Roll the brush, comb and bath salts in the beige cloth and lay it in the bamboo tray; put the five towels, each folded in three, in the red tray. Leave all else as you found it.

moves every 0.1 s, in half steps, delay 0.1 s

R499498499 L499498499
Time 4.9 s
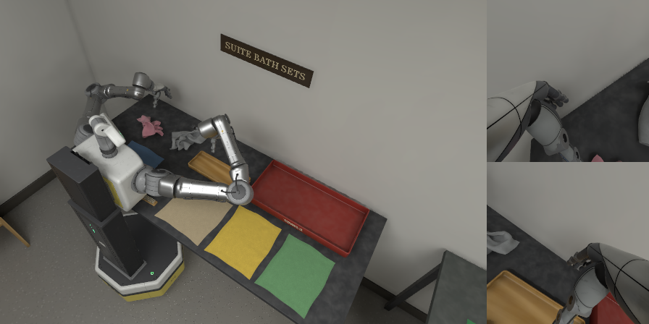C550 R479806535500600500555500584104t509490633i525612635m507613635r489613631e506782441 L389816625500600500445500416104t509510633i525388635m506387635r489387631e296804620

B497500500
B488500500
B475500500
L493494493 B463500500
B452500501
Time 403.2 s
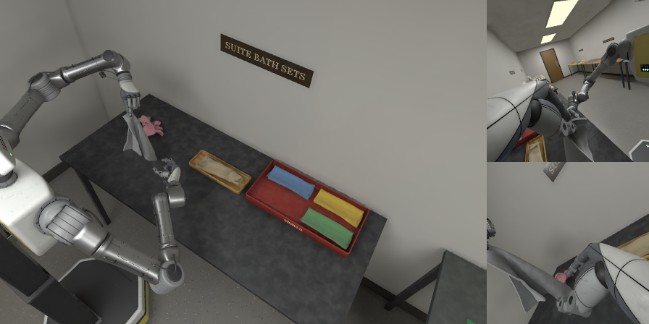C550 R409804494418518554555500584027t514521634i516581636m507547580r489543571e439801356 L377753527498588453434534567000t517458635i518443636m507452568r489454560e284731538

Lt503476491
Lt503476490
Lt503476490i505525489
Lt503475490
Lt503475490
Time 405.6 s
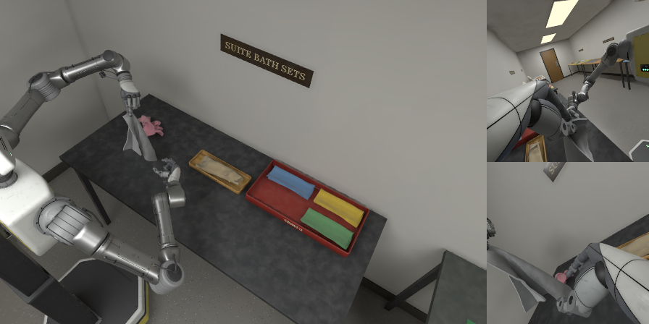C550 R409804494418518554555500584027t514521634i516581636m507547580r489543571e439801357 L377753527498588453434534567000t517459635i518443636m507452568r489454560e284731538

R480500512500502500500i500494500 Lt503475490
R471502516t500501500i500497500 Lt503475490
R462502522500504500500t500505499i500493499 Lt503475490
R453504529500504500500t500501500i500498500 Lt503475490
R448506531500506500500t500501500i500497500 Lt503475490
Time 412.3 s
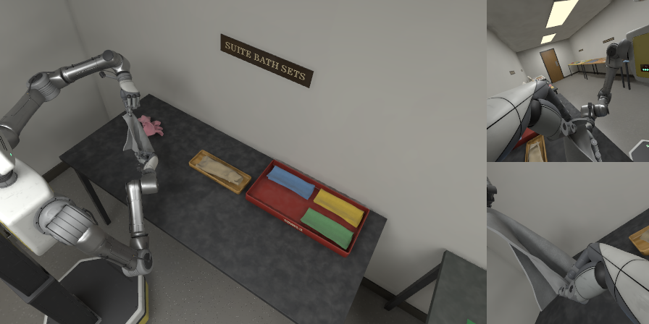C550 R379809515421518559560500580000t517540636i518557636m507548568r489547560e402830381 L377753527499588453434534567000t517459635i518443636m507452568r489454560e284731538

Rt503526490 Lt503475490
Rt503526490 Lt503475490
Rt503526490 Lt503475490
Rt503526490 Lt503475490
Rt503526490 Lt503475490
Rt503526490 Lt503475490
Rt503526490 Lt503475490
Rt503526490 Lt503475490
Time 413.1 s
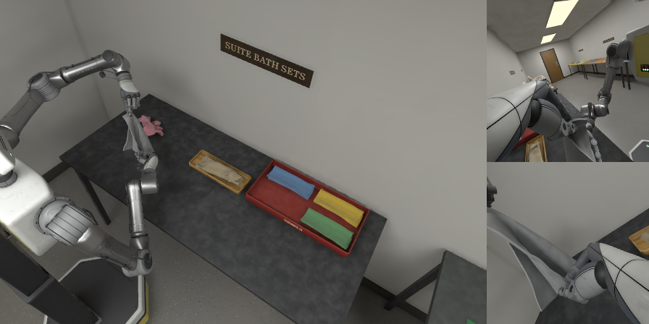C550 R379809515421518559560500580000t517540636i518557636m507548568r489547560e402830381 L377753527499588453434534567000t517459635i518443636m507452568r489454560e284731538

Rt503526490 Lt503475490
Rt503526490 Lt503475490
Rt503526490 Lt503475490
Rt503526490 Lt503475490
Rt503526490 Lt503475490
Rt503526490 Lt503475490
Rt503526490 Lt503475490
Rt503526490 Lt503475490
Rt503526490 Lt503475490
Rt503526490 Lt503475490
Rt503526490 Lt503475490
Rt503526490 Lt503475490
Rt503526490 Lt503475490
Rt503526490 Lt503475490
Rt503526490 Lt503475490
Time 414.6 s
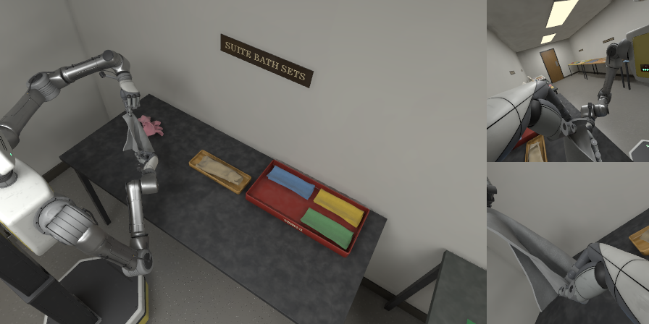C550 R379809515421518559560500580000t517540636i518557636m507548568r489547560e402830381 L377753527499588453434534567000t517459635i518443636m507452568r489454560e284731538

Rt503526490 Lt503475490
Rt503526490 Lt503475490
Rt503526490 Lt503475490
Rt503526490 Lt503475490
Rt503526490 Lt503475490
Rt503526490 Lt503475490
Rt503526490 Lt503475490
Rt503526490 Lt503475490
Rt503526490 Lt503475490
Rt503526490 Lt503475490
Rt503526490 Lt503475490
Rt503526490 Lt503475490
Rt503526490 Lt503475490
Rt503526490 Lt503475490
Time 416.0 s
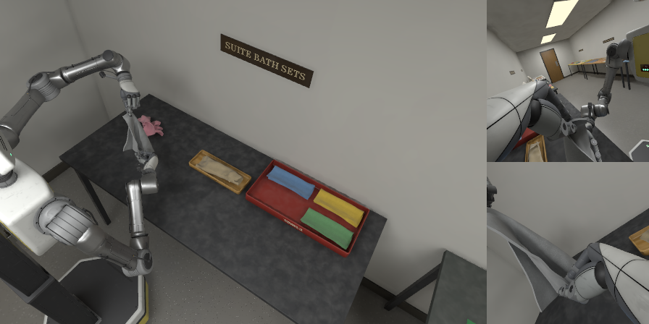C550 R379809515421518559560500580000t517540636i518557636m507548568r489547560e402830381 L377753527499588453434534567000t517459635i518443636m507452568r489454560e284731538

Rt503526490 Lt503475490
Rt503526490 Lt503475490
Rt503526490 Lt503475490
Rt503526490 Lt503475490
Rt503526490 Lt503475490
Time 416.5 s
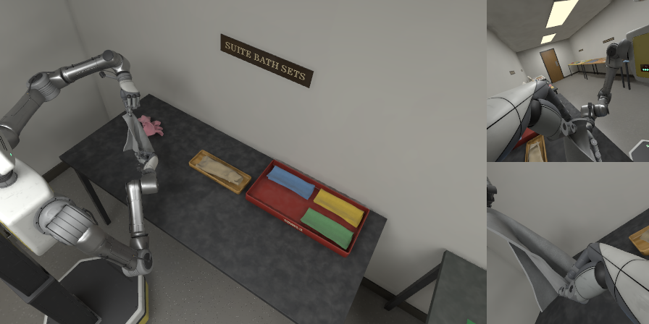C550 R379809515421518559560500580000t517540636i518557636m507548568r489547560e402830381 L377753527499588453434534567000t517459635i518443636m507452568r489454560e284731538

Rt503526490 Lt503475490
Rt503526490 Lt503475490
Rt503526490 Lt503475490
Rt503526490 Lt503475490
Rt503526490 Lt503475490
Rt503526490 Lt503475490
Rt503526490 Lt503475490
Rt503526490 Lt503475490
Rt503526490 Lt503475490
Rt503526490 Lt503475490
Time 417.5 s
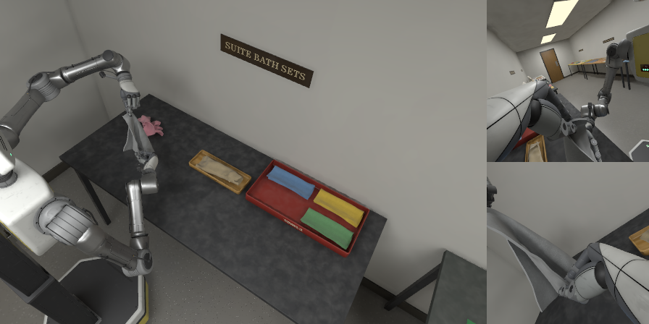C550 R379809515421518559560500580000t517540636i518557636m507548568r489547560e402830381 L377753527499588453434534567000t517459635i518443636m507452568r489454560e284731538

Rt503526490 Lt503475490
Rt503526490 Lt503475490
Rt503526490 Lt503475490
Rt503526490 Lt503475490
Rt503526490 Lt503475490
Rt503526490 Lt503475490
Rt503526490 Lt503475490
Rt503526490 Lt503475490
Rt503526490 Lt503475490
Rt503526490 Lt503475490
Rt503526490 Lt503475490
Rt503526490 Lt503475490
Rt503526490 Lt503475490
Rt503526490 Lt503475490
Rt503526490 Lt503475490
Rt503526490 Lt503475490
Rt503526490 Lt503475490
Rt503526490 Lt503475490
Rt503526490 Lt503475490
Rt503526490 Lt503475490
Rt503526490 Lt503475490
Rt503526490 Lt503475490
Rt503526490 Lt503475490
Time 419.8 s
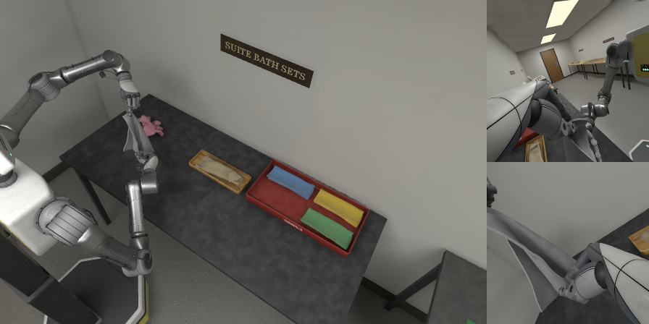C550 R379809515421518559560500580000t517540636i518557636m507548568r489547560e402830381 L377753527499588453434534567000t517459635i518443636m507452568r489454560e284731538

Rt503526490 Lt503475490
Rt503526490 Lt503475490
Rt503526490 Lt503475490
Rt503526490 Lt503475490
Rt503526490 Lt503475490
Rt503526490 Lt503475490
Rt503526490 Lt503475490
Rt503526490 Lt503475490
Rt503526490 Lt503475490
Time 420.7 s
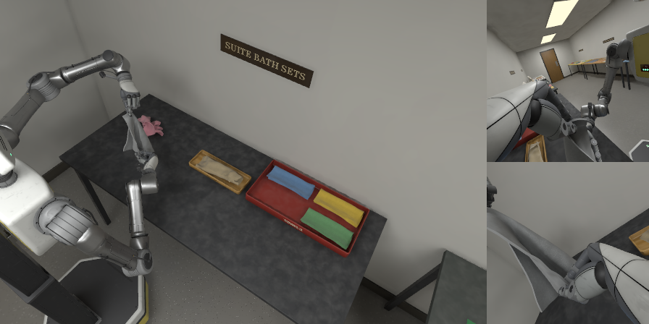C550 R379809515421518559560500580000t517540636i518557636m507548568r489547560e402830381 L377753527499588453434534567000t517459635i518443636m507452568r489454560e284731538

Rt503526490 Lt503475490
Rt503526490 Lt503475490
Rt503526490 Lt503475490
Rt503526490 Lt503475490
Rt503526490 Lt503475490
Rt503526490 Lt503475490
Rt503526490 Lt503475490
Rt503526490 Lt503475490
Rt503526490 Lt503475490
Rt503526490 Lt503475490
Rt503526490 Lt503475490
Rt503526490 Lt503475490
Rt503526490 Lt503475490
Rt503526490 Lt503475490
Rt503526490 Lt503475490
Rt503526490 Lt503475490
Rt503526490 Lt503475490
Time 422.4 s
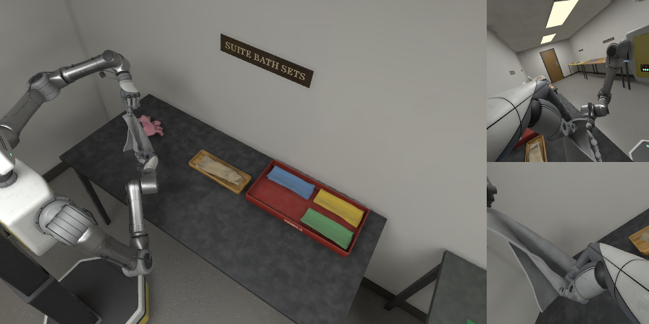C550 R379809515421518559560500580000t517540636i518557636m507548568r489547560e402830381 L377753527499588453434534567000t517459635i518443636m507452568r489454560e284731538

Rt503526490 Lt503475490
Rt503526490 Lt503475490
Rt503526490 Lt503475490
Rt503526490 Lt503475490
Rt503526490 Lt503475490
Rt503526490 Lt503475490
Rt503526490 Lt503475490
Rt503526490 Lt503475490
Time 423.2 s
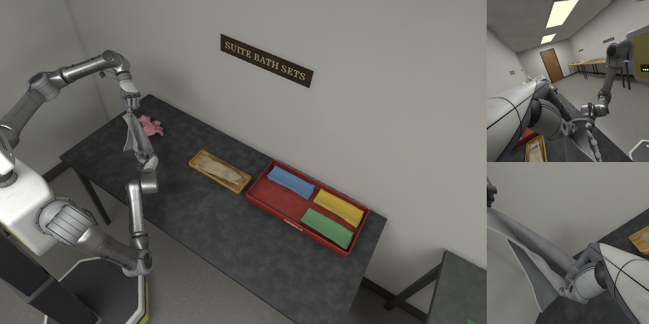C550 R379809515421518559560500580000t517540636i518557636m507548568r489547560e402830381 L377753527499588453434534567000t517459635i518443636m507452568r489454560e284731538

Rt503526490 Lt503475490
Rt503526490 Lt503475490
Rt503526490 Lt503475490
Rt503526490 Lt503475490
Rt503526490 Lt503475490
Rt503526490 Lt503475490
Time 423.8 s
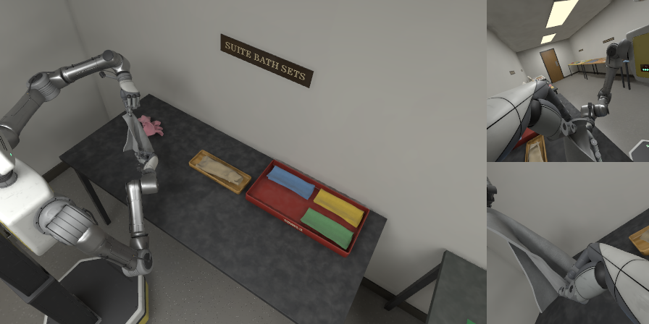C550 R379809515421518559560500580000t517540636i518557636m507548568r489547560e402830381 L377753527499588453434534567000t517459635i518443636m507452568r489454560e284731538

Rt503526490 Lt503475490
Rt503526490 Lt503475490
Rt503527490 Lt503475490
Rt503526490 Lt503475490
Rt503526490 Lt503475490
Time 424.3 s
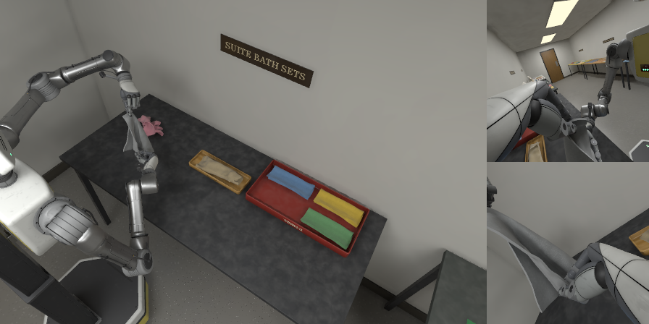C550 R379809515421518559560500580000t517540636i518557636m507548568r489547560e402830381 L377753527499588453434534567000t517459635i518443636m507452568r489454560e284731538

Rt503526490 Lt503475490
Rt503526490 Lt503475490
Rt503526490 Lt503475490
Rt503526490 Lt503475490
Rt503526490 Lt503475490
Rt503526490 Lt503475490
Rt503527490 Lt503475490
Rt503527490 Lt503475490
Rt503526490 Lt503475490
Rt503526490 Lt503475490
Rt503527490 Lt503475490
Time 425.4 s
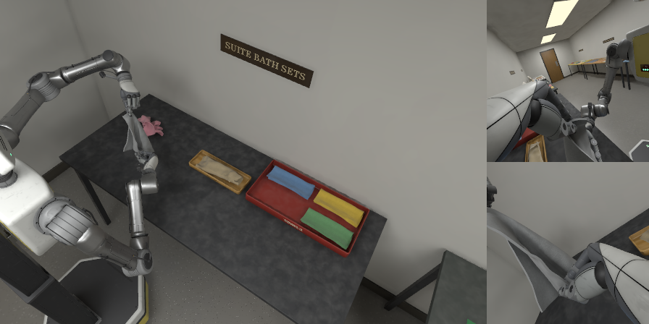C550 R379809515421518559560500580000t517540636i518557636m507548568r489547560e402830381 L377753527499588453434534567000t517459635i518443636m507452568r489454560e284731538

Rt503527490 Lt503475490
Rt503527490 Lt503475490
Rt503527490 Lt503475490
Rt503527490 Lt503475490
Rt503527490 Lt503475490
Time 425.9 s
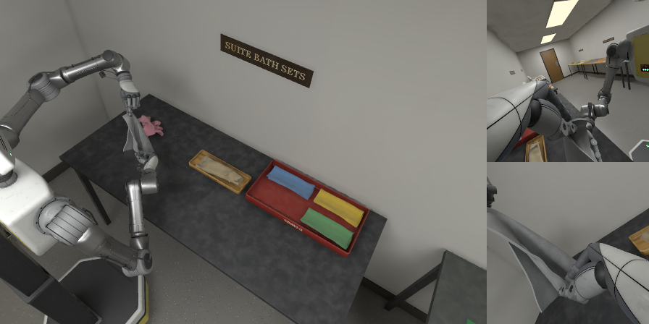C550 R379809515421518559560500580000t517540636i518557636m507548568r489547560e402830381 L377753527499588453434534567000t517459635i518443636m507452568r489454560e284731538

Rt503527490 Lt503475490
Rt503527490 Lt503475490
R501496499501502499500t503527490 L497498497500498500500t503475490
R504494496500500497500t503527490 L496496499501496499500t503475490
R504492496498500496500t503527490 L493496502501494499500t503475490
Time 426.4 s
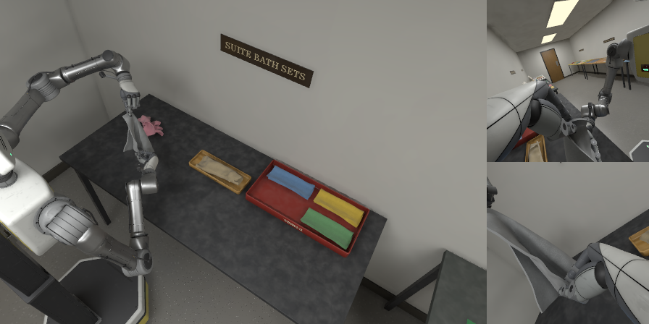C550 R380809515422518559560500580000t517540636i518557636m507548568r489547560e402830381 L376753527499589454433534566000t517459635i518443636m507452568r489454560e283731538

R506492497497500494500t503526490 L493496502501492499500t503475490
R507490496496500493500t503526490 L492498503501490499500t503475490
R508488494497498492500t503527490 L490496504501488499500t503475490
R510486496496498490500t503527490 L490496504501486496500t503475490
R513482495495498487500t503527490 L489494506501484496500t503475490e469494504
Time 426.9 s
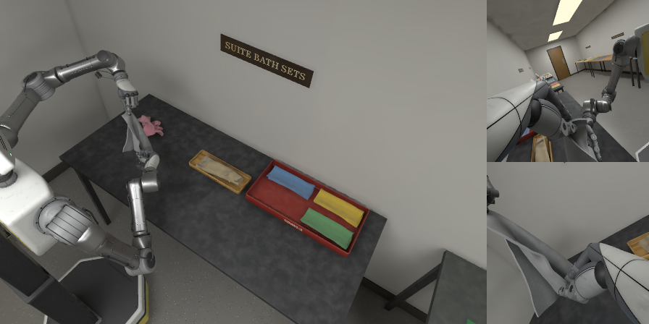C550 R382807514423524558560498580000t517540636i518557636m507548568r489547560e405829382 L375753529504589455428534560000t517459635i518443636m507452568r489454560e278730538

R514480494494498486500t503527490 L486496506501482496500t503475490
R517480494493498485500t503527490 L486496506504480496500t503475490
R518476493494498483500t503526490 L485498507504476496500t503475490
R520474494493498482500t503527489 L485496510503474494500t503475490
R520472494491498480500t503527489 L485496510503472494500t503475490
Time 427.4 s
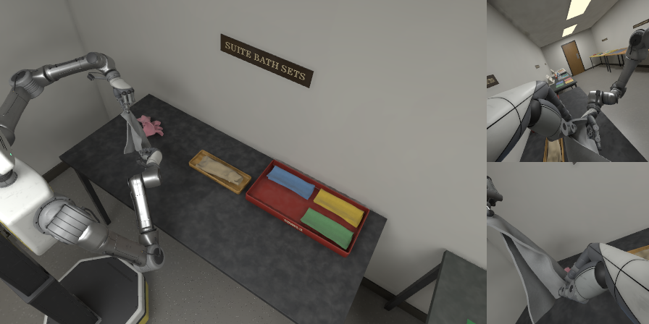C550 R386802513426538555558495581000t517540636i518557636m507548568r489547560e414824384 L372752531516590459419536547000t517459635i518443636m507452568r489454560e266729539

R520470494491498480500t503526490 L483498509503472494500t503475490
R520470494491496480500t503527490 L485498507503472494500t503475490e449486493
R518472495491496480500t503527490 L486498506504472493500t503475490
R518472495492498479500t503527490 L487496505504472496500t503475490
R518470495494500480500t503527490 L489498506503472497500t503475490
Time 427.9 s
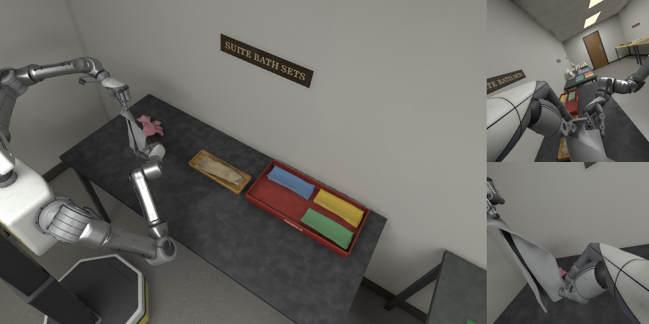C550 R392796512433555550555492583000t517540636i518557636m507548568r489547560e426815388 L369752535530590467412539527000t517459635i518443636m507452568r489454560e251726537

R518470495494500480500t503527490 L489500506503472497500t503475490
R518470495495498479500t503527490e541456517 L489504506504472496500t503475490
R518470495495498479500t503527490 L490506504504474496500t503475490
R520470497497500480500t503527490 L492506503503474497500t503475490
R517468497497500480500t503527490 L492508503501472496500t503475490
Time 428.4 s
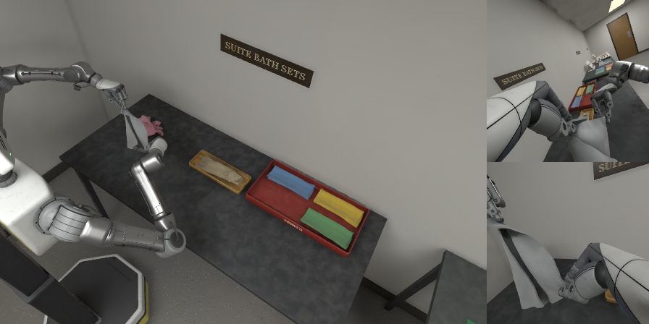C550 R397789511444569547552485584000t517540636i518557636m507548568r489547560e436805393 L367753537539590478409541505000t517459635i518444636m507452568r489454560e240720533

R517468497497498480500t503527490 L490508504504472496500t503475490e478458482
R516468498495498479500t503527490 L490510504504472496500t503475490
R516470498495500479500t503526490 L492510500503474497500t503475490
R513470498497500480500t503526490 L493512496501474496500t503475490e482548505
R511472500495500482500t503526490 L494514497501472496500t503475490e483582512
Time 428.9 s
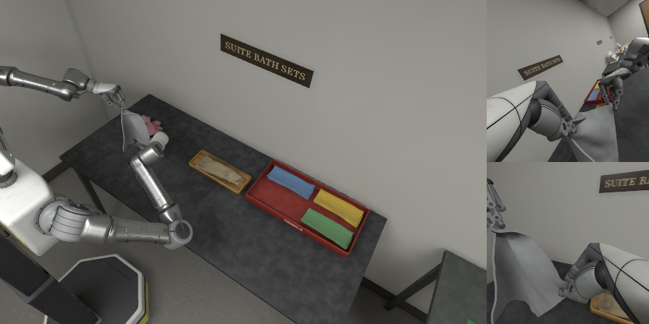C550 R402782511458579544549479585000t517540636i518557636m507548568r489547560e443795398 L365756539545589490411543484000t517459635i518444636m507452568r489454560e234712529

R508472500497500480500t503527490 L494514503501472496500t503475490
R508472500497500480500t503527490 L496514504501474496500t503475490
R507472498498502479500t503527489 L497512503500476494500t503475490
R506472500500502480500t503527489 L497514500498478496500t503475490
R504474498500502480500t503527490 L497516500497480497500t503475490
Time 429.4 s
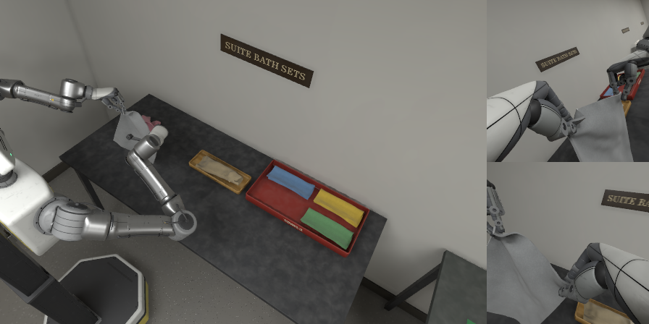C550 R406776512473587542545472585000t517540636i518557636m507548568r489547560e447786403 L365760540549587501419546464000t517459635i518444636m507452568r489454560e230729531

R504478498500502483500t503527490 L497514500497482497500t503475490
R503480500498502484500t503527490 L499514499497484497500t503475490
R503482500500502486500t503527490 L497514497499484499500t503475490
R503484500500502486500t503527490 L499512499500486497500t503475490
R501484499500502489500t503527490 L499508499500486497500t503475490
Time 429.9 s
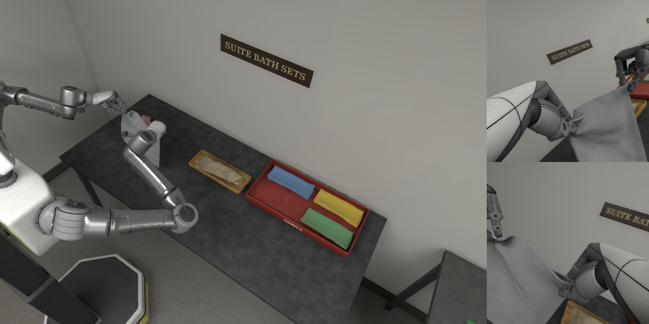C550 R407771512487590542542466584000t517540636i518557636m507548568r489547560e449780408 L364764541550586507426547451000t517459635i518444636m507452568r489454560e231738531

R501486499498502490500t503527490 L499508499499488499500t503475490
R501490499500502492500t503527490 L498508496499492499500t503475490
R501490499501500493500t503527489 L498506496500494500500t503475490
R500492497500500494500t503527489 L500504497500494500500t503475490
R500494497500500494500t503527490 L500502497500494500500t503475490
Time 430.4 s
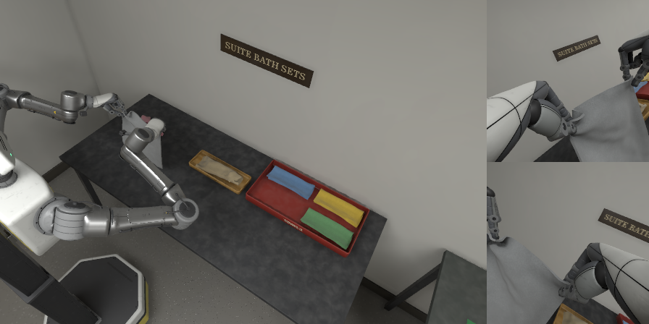C550 R408768513494590542540463584000t517540636i518557636m507548568r489547560e450777410 L364766541551586510431547445000t517459635i518444636m507452568r489454560e232743532

R499494499t503527490 L500504497500496500500t503475490
R499494499500500497500t503527490 L500502497500496500500t503475490
Rt503527490 Lt503475490
Rt503527489 Lt503475490
Rt503527489 Lt503475490
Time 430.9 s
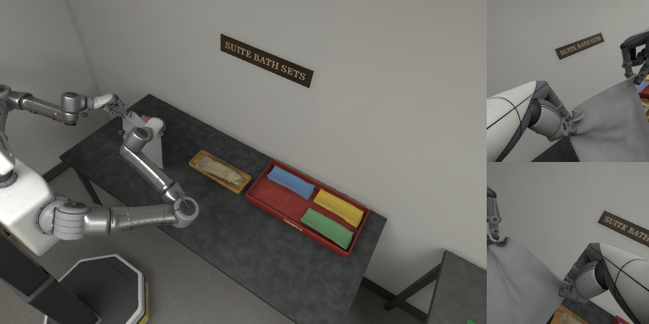C550 R408767513497591542539462584000t517539636i518557636m507548568r489547560e450776412 L364767541550586512434547442000t517459635i518444636m507452568r489454560e233745532

Rt503527489 Lt503475490
Rt503527490 Lt503475490
Rt503527490 Lt503475490
Rt503527490 Lt503475490
Rt503527490 Lt503475490
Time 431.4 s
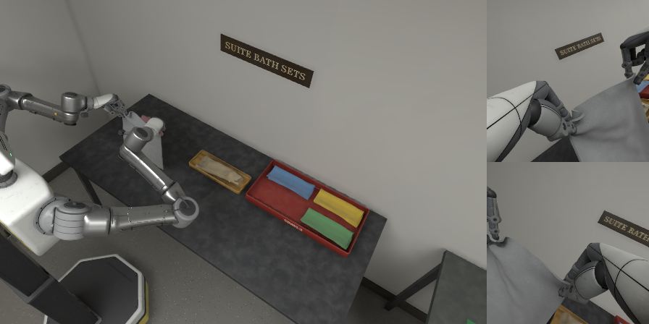C550 R408767513497591542539462584000t517539636i518557636m507548568r489547560e450776412 L364767541550586512433547442000t517459635i518444636m507452568r489454560e233745532

Rt503527489 Lt503475490
Rt503527489 Lt503475490
Rt503527489 Lt503475490
Rt503527490 Lt503475490
Rt503527490 Lt503475490
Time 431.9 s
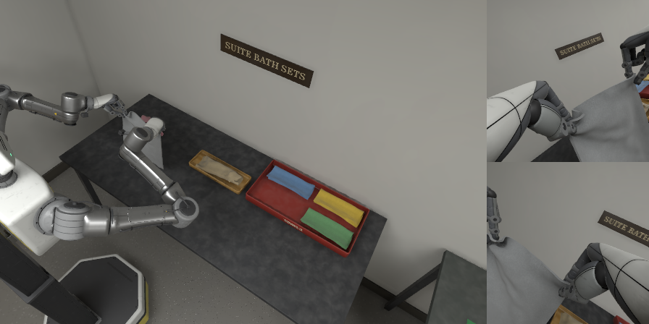C550 R408767513497591542539462584000t517539635i518556636m507548568r489547560e450776412 L364767541550586512433547442000t517459635i518444636m507452568r489454560e233745532

Rt503527490 Lt503475490
Rt503527490 Lt503475490
Rt503527490 Lt503475490
Rt503527490 Lt503475490
Rt503527490 Lt503475490
Rt503527490 Lt503475490
Rt503527490 L500500497t503475490
R500496497t503527489 L500502497499500499500t503475490
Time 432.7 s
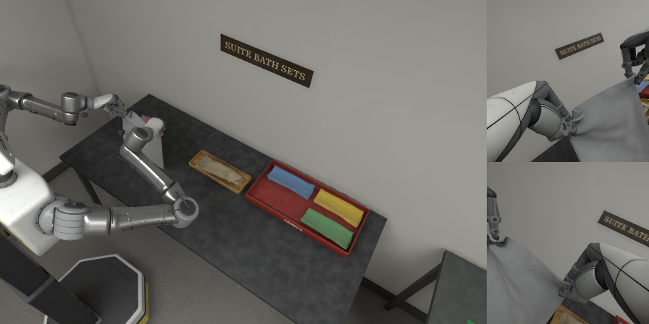C550 R408767513497591542539462584000t517539636i518557636m507548568r489547560e450776412 L364767541550586512433547442000t517459635i518444636m507452568r489454560e233745532

R500494497t503527489 L500504497494500497500t503475490
R499492499500502497500t503527489 L500506497493500496500t503475490
R499490499t503527490 L499508499493500496500t503475490
R499488499500502497500t503527490 L499512499489498495500t503475490
R497486500498502496500t503527490 L499516499486498492500t503475490
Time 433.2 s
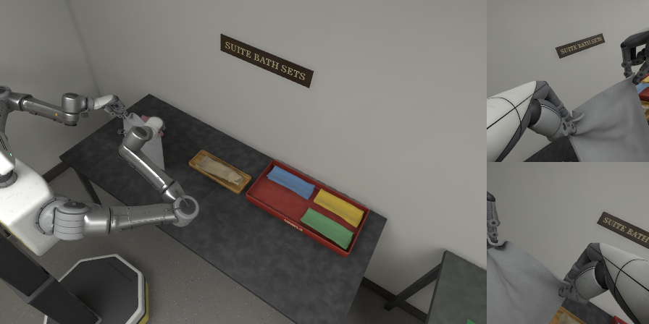C550 R408766513499591542540462584000t517539635i518556636m507548568r489547560e450775413 L364769541553585507435546440000t517459635i518444636m507452568r489454560e232748531

R494484500498502496500t503527490 L500522497484498490500t503475490
R494480500498502496500t503527490 L498528496480498489500t503475490
R494480503498502493500t503527489 L500528497477498489500t503475490
R494480503498502493500t503527489e500474520 L501530496477498489500t503475490
R493482504500502494500t503527489 L503532494477498486500t503475490
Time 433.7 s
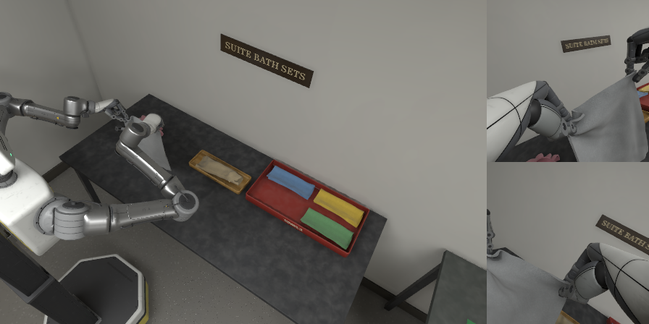C550 R407762514504591541539461583000t517539636i518556636m507548568r489547560e450770418 L364776541560580494440540431000t517459635i518444636m507452568r489454560e230757529

R493482504500502494500t503527490 L503534494476498485500t503475490e495544487
R490484504t503527490 L504536493476500485500t503475490e497546486
R487482507500502497500t503527490 L505536491474500486500t503475490
R486484509500502497500t503527489 L507538490473498485500t503475490
R486484509498502496500t503527489 L510536487473498485500t503475490
